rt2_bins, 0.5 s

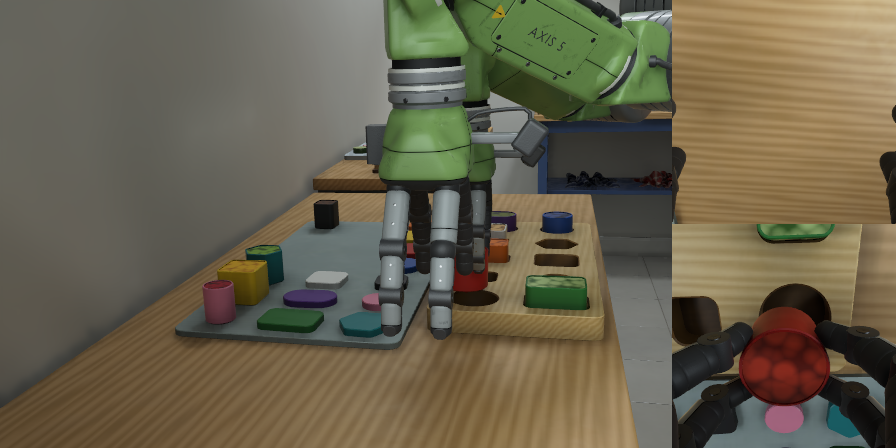R 347 169 80, 1 0 -100, 0 100 0, 36, tips 19 -26 146, 18 26 146, -18 26 146, -18 -26 146. L 340 460 138, 0 0 -100, 0 100 0, 126, tips 18 74 147, 18 -74 147, -18 -74 147, -18 74 147. Base. Camera 244 1045 342, 28 -93 -24, -96 -27 -5

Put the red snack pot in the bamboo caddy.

0 120 134 128 128 128 128 212 128 128 128 128 128 128 128 128 128 128 128 128 128 128 128 128 128 128 0 128 128 128 128 128 128 128 128 128 128 128 128 128 128 128
